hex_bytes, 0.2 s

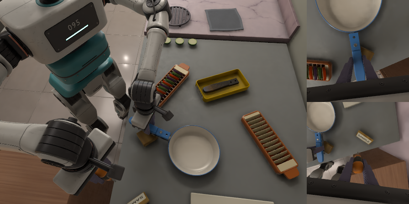R -160 558 104, 0 100 1, -53 0 -85, 28. L -49 730 310, 0 100 0, -43 0 -90, 31. Base. Camera 798, -4 86 50, 100 4 0

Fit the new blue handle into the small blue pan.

800800800800800800FFF7FA81D87C800800800D57800800800
